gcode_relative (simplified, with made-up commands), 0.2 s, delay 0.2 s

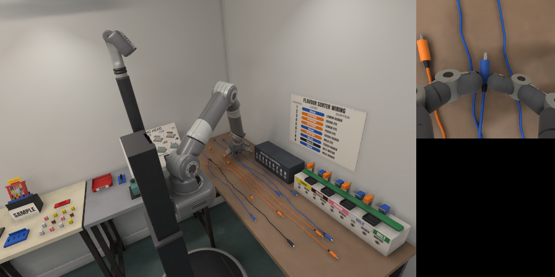R 582 398 35, 24 51 -82, 95 -29 10, 5, tips 0 -16 158, 30 108 171, 0 12 160, -30 107 170. Base. Camera -148 -779 882, 36 82 -45, 88 -46 -14

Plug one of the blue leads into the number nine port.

G91 G1 X-15.0 Y-21.1 Z9.7 A1.1 B-1.0 C-2.5 S0.0
M100 (ring) 0.0 -1.2 0.8
